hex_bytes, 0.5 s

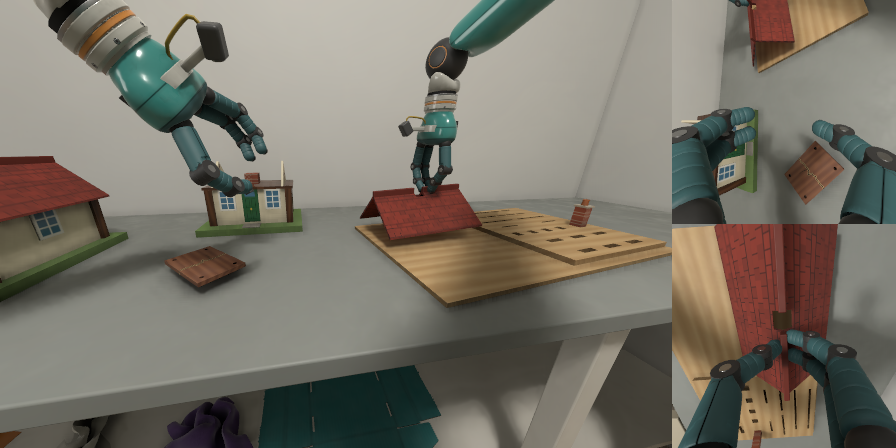R 208 73 503, 0 100 3, -28 -3 96, 2, tips 0 -9 145, 12 10 146, -12 9 146. L -114 23 311, 49 71 50, 8 54 -84, 59, tips 0 39 137, 12 -38 138, -12 -38 138. Base. Head -46 18. Camera 187, 0 31 95, 100 0 0

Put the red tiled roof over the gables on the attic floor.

9BDAB34387E57F6A5DFFF800800800800800800800800800800800800800800800884800800800800800800800800800800800800800800
